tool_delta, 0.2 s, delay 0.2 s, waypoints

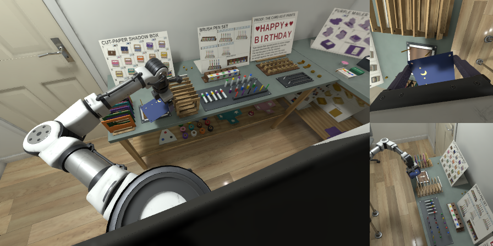R -102 507 483, -1 97 24, 60 19 -77, 104. Base. Camera 643, 0 82 57, 100 0 0

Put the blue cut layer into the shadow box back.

R455490531476491537490 B500500500
